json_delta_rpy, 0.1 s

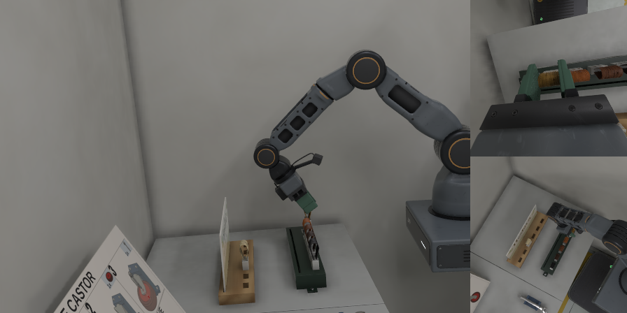R 450 -47 132, -55 -5 -83, -9 100 0, 30. Camera 451 1373 602, 13 -97 -22, -99 -11 -10

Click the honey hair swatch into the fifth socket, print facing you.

{"arm": {"position": {"x": 2.8, "y": 0.7, "z": -5.1}, "grip": 0.00}}
